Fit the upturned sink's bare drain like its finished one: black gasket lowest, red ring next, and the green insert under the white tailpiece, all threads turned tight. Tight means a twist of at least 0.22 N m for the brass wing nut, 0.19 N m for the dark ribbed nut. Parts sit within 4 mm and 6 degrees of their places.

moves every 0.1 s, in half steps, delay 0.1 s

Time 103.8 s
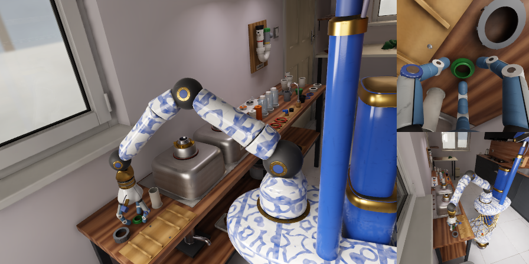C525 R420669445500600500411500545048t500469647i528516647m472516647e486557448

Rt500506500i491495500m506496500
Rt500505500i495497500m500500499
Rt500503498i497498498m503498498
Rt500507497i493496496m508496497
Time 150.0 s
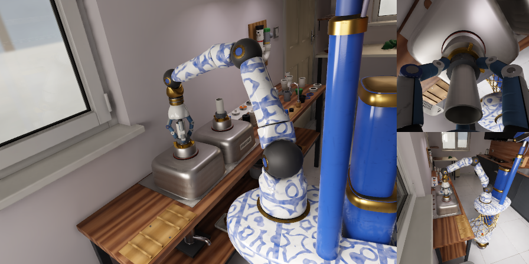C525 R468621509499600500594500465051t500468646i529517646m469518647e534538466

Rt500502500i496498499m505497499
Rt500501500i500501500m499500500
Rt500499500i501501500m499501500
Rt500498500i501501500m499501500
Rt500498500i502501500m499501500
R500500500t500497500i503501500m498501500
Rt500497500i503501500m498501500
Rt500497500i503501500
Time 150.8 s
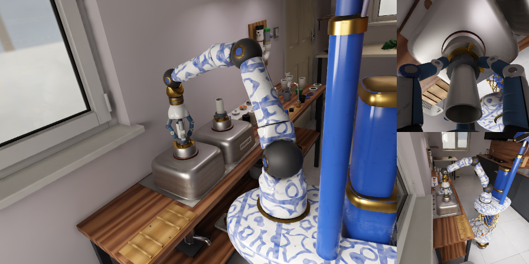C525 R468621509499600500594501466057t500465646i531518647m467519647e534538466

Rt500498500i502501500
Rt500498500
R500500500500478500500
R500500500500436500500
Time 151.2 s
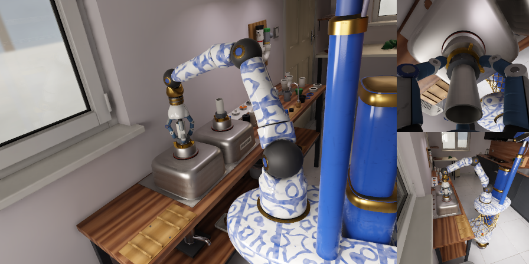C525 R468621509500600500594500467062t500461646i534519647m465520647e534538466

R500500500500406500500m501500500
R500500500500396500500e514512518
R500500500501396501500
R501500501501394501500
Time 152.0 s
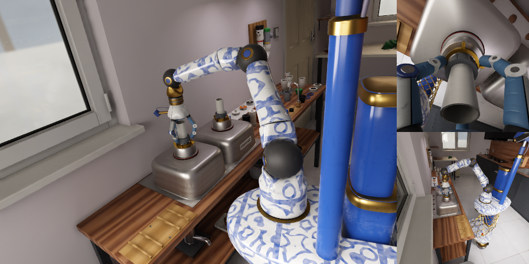C525 R468621509500600500546500589062t500461646i534519647m466520647e540544475

R500500500501394501500
R500500500500394500500
R500500500500396500500
R500500500500396500500
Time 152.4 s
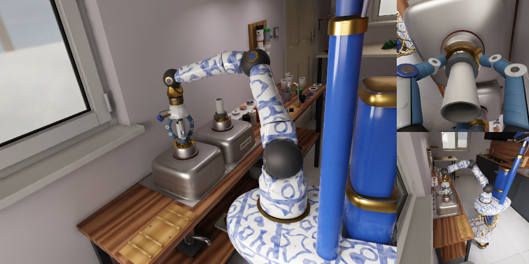C525 R468621509500600500472500596062t500461646i534519647m466520647e544549480

R501500499500396500500
R500500500500394500500
R500500500501394501500
R500500500501394501500
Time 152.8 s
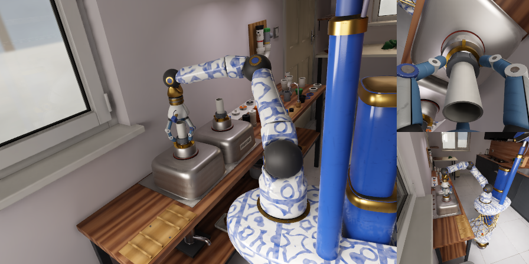C525 R468621509500600500413500550062t500461646i534519647m466520647e546554485

R500500500500396500500
R500500500500396500500
R500500500500394500500
R501500499500394500500
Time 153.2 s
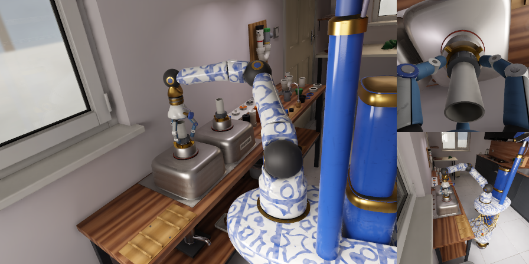C525 R468621509500600500403500476062t500461646i534519647m466520647e547560489

R500500500500396500500
R500500500501396501500
R500500500501418501500
R500500500500458500500
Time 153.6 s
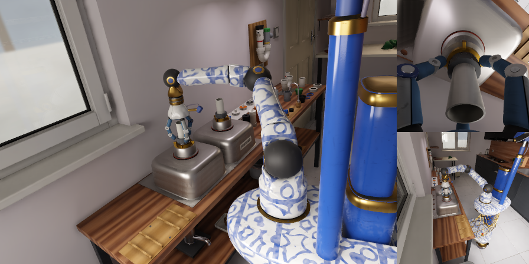C525 R468621509500600500445500416062t500461646i534519647m466520647e548566493

hold
hold
R500500500500500500500
hold
hold
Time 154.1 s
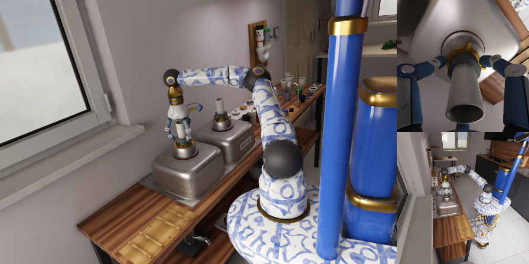C525 R468621509500600500455500411062t500461646i534519647m466520647e547567494

Rt500504500i495498500m505497500
hold
Rt500505500i495498500m505497500
Rt500504500i500500499m505497500
Rt500504501i501500500m501500500
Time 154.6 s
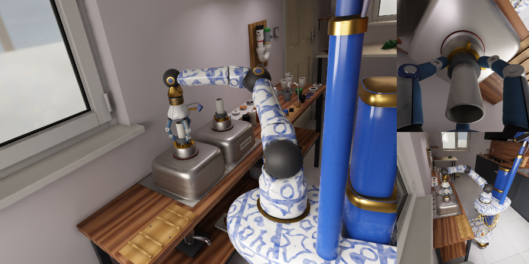C525 R468621509500600500454500411055t500465646i532518647m470518647e547567494

Rt500502500i496498499m504498499
Rt500506498i487493497m511493496
Rt500512496i481489494m518489493
R501500499500524500500t500513495i480489493m520488492
R500500500500568500500m519489492e501486493
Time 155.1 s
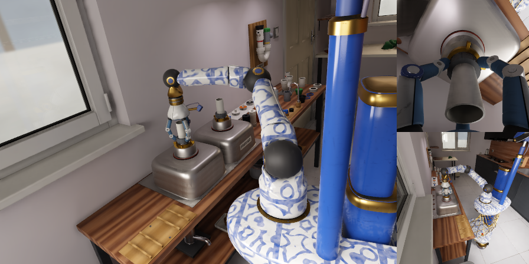C525 R468621509500600500453500412050t500468646i531517647m472516647e547567494

R500500500501600499500
R500500500500612500500
R500500500500614500500m518490493
R501500501499614499500e495472482
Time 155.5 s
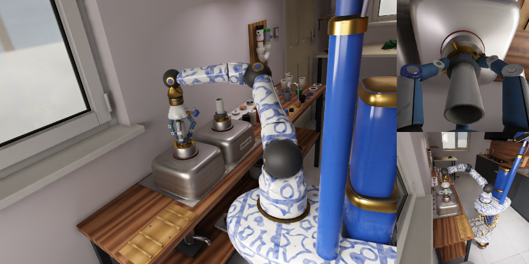C525 R468621509500600500407500463050t500468646i531517646m472516646e547562491

R500500500499612499500
R499500501500612500500
R499500501501614499500
R499500501500614500500
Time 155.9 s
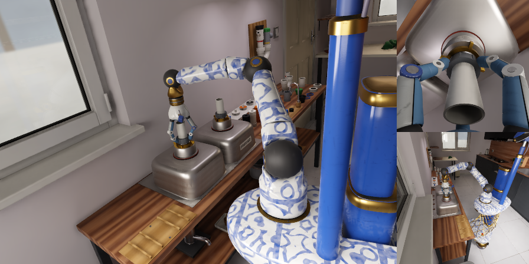C525 R468622509500600500415500552050t500467646i531516646m473515646e546554485

R499500501500612500500i480492493m516491493
R499498501500612500500
R496498502500612500500
R499498501500614500500
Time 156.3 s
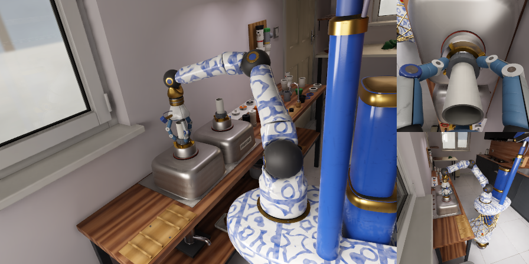C525 R468622509500600500469500595050t500466646i530515646m472514646e544549481

R499498501500614500500
R497500503499612499500
R497498503499612499500i483493494m518493494
R497498503500612500500
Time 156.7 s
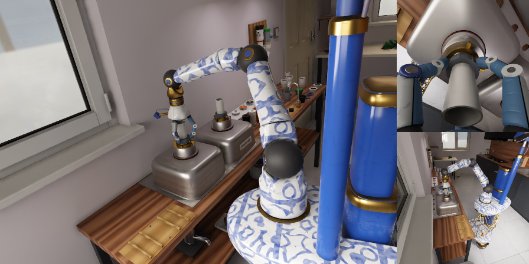C525 R468622509500600499549501587050t500466646i529516646m471514646e541544475

R497498503500612500500
R497498503500614500500t500515495i484491494m520492493
R499500504500590500500
R499500501500546500500i484495495m517485493
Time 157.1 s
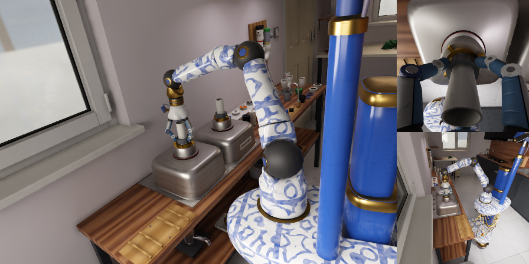C525 R468622509500600500597500526050t500467646i529513646m473521647e537540470

Ri482499495m514480493
hold
Ri481500495m513478493
Rt500507498i491499498m509491497
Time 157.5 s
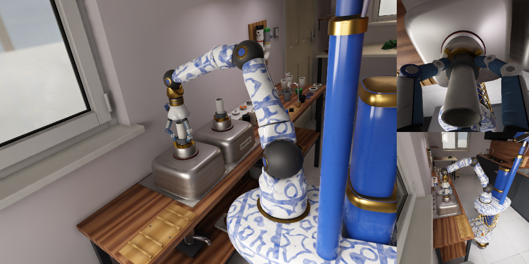C525 R468622509500600500599500515049t500467646i529513646m472521647e536540469

Rt500501500i501499500m501501500
Rt500499500i502499500m500501500
Rt500498500i502500500m500501500
Rt500498500i502501500m499501500
R500500500t500498500i502501500m498501500
Rt500497500i503502500m497502500
hold
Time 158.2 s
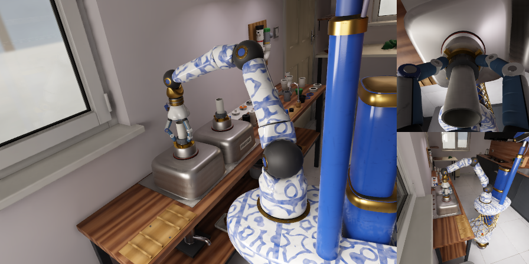C525 R468622509500600500599500515057t500464646i532514646m470524647e536540469

Rt500498500i502503500m497499499
Ri501504500m498497499
Rt500499500m498496499
Ri500503500m499497500
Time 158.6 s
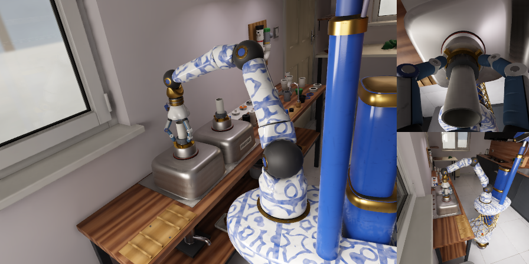C525 R468622509500600500599500515062t500462646i534517646m467522646e536540469

hold
hold
R500478500t500494500i505503500m495502500
R500454500t500491500i507505500m492504500
R500434500
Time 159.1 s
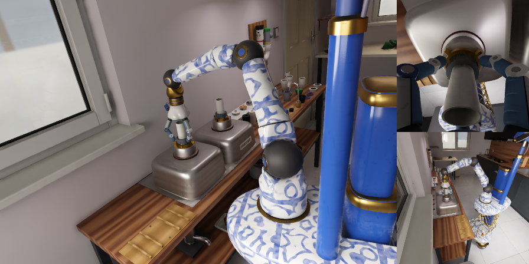C525 R468619509500600500599500515068t500458646i537521646m464521646e537539468

R500424500
R500418500
R501416499503498500500
R503422497513496503500
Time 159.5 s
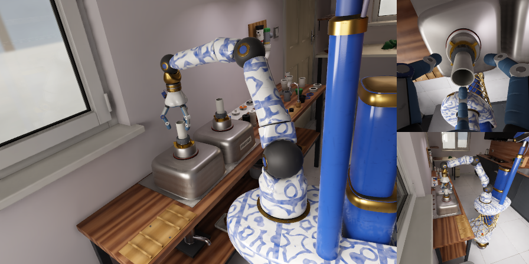C525 R468605509500600500599500515079t500452646i541524646m459524646e537537465

R507428493525492508500
R510432485530490511500
R514436481530490511500
R519450479526490510500
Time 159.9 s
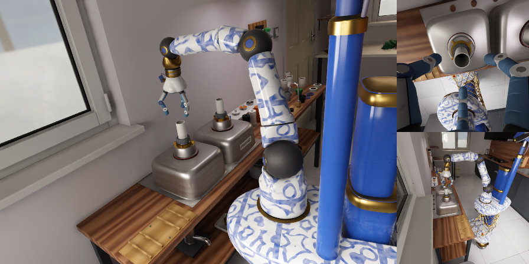C525 R469589508494599515598503520079t500452646i541524646m459524646e541530454

R520464478520490507500
R515484484510490506500
R509500490501492508500
R505508497494494510500
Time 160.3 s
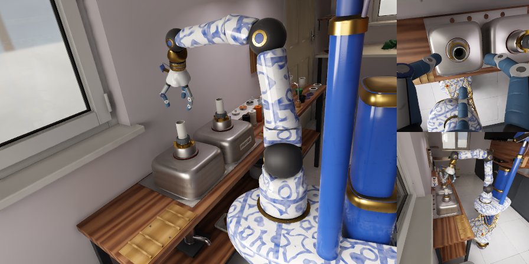C525 R472581504486595528596506528079t500452646i541524646m459524646e544523435

R503508500492496509500
R501506501495496506500
hold
hold
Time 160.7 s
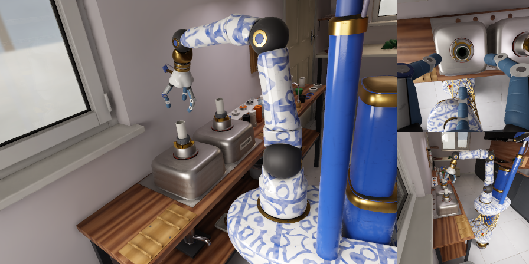C525 R473583504480595523594513531079t500452646i541524646m459524646e544523432

hold
hold
hold
hold
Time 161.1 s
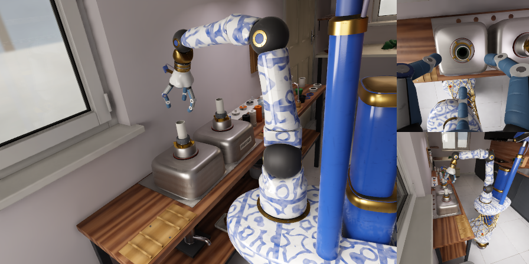C525 R473583504479595523594513531079t500452646i541524646m459524646e544523432

hold
hold
hold
hold
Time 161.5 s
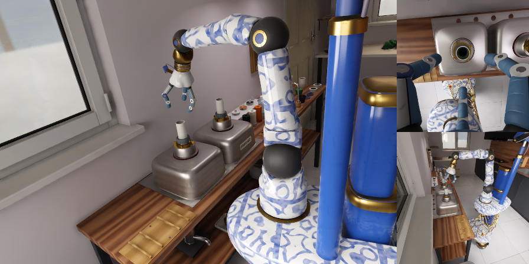C525 R473583504479595523594513531079t500452646i541524646m459524646e544523432

done
